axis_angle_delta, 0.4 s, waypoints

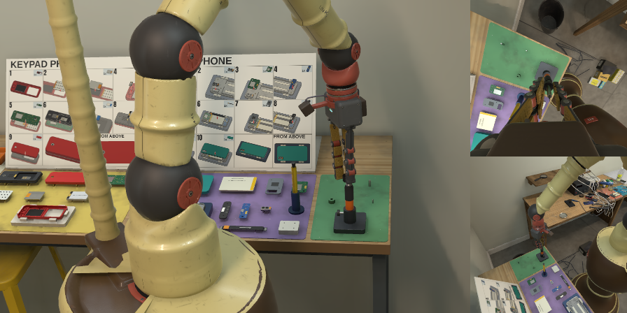R 510 150 138, -2 -8 -100, -25 -97 9, 20. Camera -351 -1052 1021, 39 78 -49, 87 -49 -10

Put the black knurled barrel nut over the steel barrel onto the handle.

position: -0.1 -0.5 -0.3; rotation: 0.98 -0.19 0.02 3.7; gripper: 0.0
